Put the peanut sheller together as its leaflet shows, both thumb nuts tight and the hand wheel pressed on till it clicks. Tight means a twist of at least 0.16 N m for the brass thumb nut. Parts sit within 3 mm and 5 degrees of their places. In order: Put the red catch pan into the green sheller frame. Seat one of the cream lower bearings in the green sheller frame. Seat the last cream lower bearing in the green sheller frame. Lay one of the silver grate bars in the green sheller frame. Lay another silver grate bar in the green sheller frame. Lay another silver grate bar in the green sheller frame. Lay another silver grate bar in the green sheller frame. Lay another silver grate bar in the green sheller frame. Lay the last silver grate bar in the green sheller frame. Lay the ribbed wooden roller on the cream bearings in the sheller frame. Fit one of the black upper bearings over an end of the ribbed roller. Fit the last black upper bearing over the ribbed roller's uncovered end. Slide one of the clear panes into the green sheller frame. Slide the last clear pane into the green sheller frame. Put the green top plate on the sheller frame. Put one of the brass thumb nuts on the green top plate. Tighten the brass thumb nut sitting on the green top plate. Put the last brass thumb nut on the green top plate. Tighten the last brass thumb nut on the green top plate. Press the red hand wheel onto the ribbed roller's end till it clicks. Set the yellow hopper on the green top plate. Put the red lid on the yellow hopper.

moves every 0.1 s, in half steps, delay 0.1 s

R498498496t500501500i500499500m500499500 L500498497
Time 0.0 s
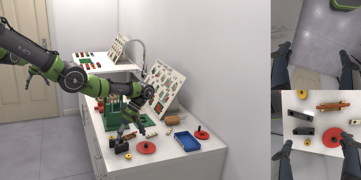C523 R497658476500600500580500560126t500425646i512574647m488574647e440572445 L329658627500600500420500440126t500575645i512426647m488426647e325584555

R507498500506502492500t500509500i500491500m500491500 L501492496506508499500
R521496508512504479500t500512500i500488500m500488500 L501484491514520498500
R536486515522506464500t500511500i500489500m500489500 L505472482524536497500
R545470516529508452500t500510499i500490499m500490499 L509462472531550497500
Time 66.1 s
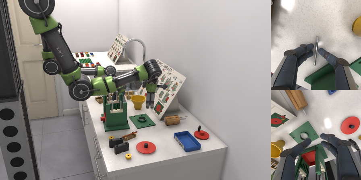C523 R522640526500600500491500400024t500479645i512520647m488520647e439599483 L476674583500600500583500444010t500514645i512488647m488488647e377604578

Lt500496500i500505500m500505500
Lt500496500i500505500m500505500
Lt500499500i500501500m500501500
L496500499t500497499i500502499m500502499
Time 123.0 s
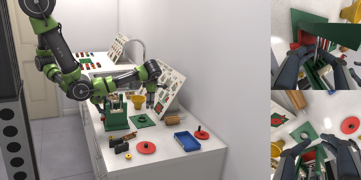C523 R522640526500600500491500400024t500479645i512520647m488520647e439598483 L466658539556582514578442522004t500511646i512491647m488490647e363603588

hold
Lt500496498i500503499m500504499
Lt500499500i500501500m500501500
Lt500501500i500499500m500499500
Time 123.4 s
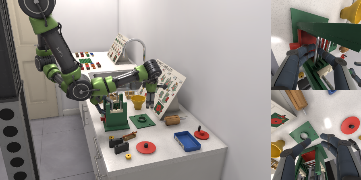C523 R522640526500600500491500400024t500479645i512520647m488520647e439598483 L466658539556582514579442522005t500512646i512491647m488490647e363603588

Lt500502500i500498500m500498500
Lt500503500i500496500m500496500
L498496499t500504500i500495500m500495500
L496478499i500495500
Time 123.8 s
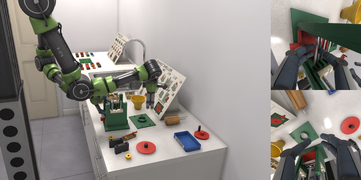C523 R522640526500600500491500400024t500479645i512520647m488520647e439598483 L466658539556582514579442522011t500515646i512487647m488487647e363603588

L496456499t500501500i500497500
L498428499
L499406502
L499382510499498502500
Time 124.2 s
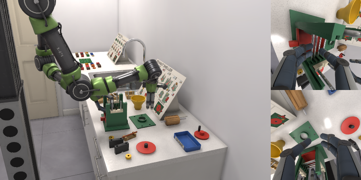C523 R522640526500600500491500400024t500479645i512520647m488520647e439598483 L466649539556582514579442522015t500517646i512484647m488485647e362603589

L499366525498496506500
L498366556498492508500
L496382589495490509500
L495416620495488509500
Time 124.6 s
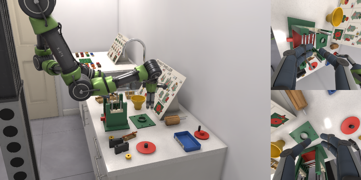C523 R522640526500600500491500400024t500479645i512520647m488520647e439598483 L466630544553584515580445525015t500516646i512484647m488484647e360602590

L497450641495486511500
L495488653497486511500
L494514657497486510500
L495538655497488510500
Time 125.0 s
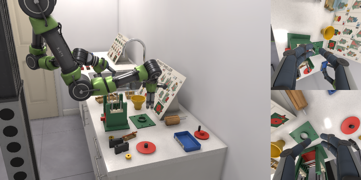C523 R522640526500600500491500400024t500479645i512520647m488520647e439598483 L465623570545588515581453534015t500516646i512484647m488484647e348600588

L496552651498488508500
L495566647498486508500
L497574641498486508500
L496586637497486510500
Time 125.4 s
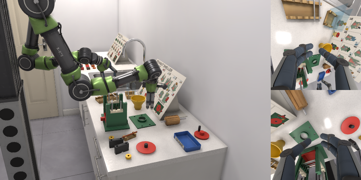C523 R522640526500600500491500400024t500479645i512520647m488520647e439598483 L465633595539591516581458540015t500516646i512484647m488484647e343599577

L497594633499488510500
L498602625500488508500
L497606612500488508500
L497600587500488508500
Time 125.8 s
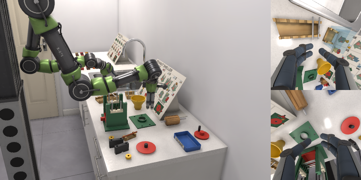C523 R522640526500600500491500400024t500479645i512520647m488520647e439598483 L465649616533593517581463546015t500516646i512484647m488484647e350601570

L497588560500490508500
L496560532
L498532514499496502500
hold
